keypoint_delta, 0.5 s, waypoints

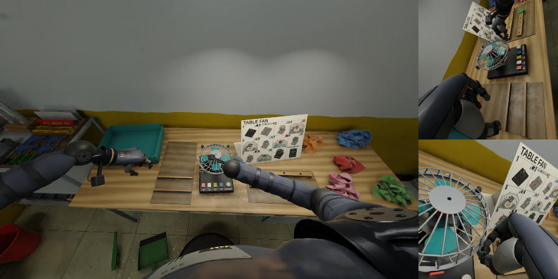R 118 686 362, -5 100 2, 49 1 87, 2, tips 16 34 124, 16 58 124, 7 45 63, -10 43 56, -22 41 51. L -278 532 275, 0 100 1, -84 0 -55, 26, tips 15 -19 125, 15 -75 125, 6 -43 74, -10 -40 66, -22 -39 59. Camera 824, 0 77 64, 100 0 0

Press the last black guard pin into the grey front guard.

R500500501499499491503500499t500498500i500501500m500500500r500500500l501499501 L500501504504500502497500497t500500500i501500499m500500499r500500500l500500500
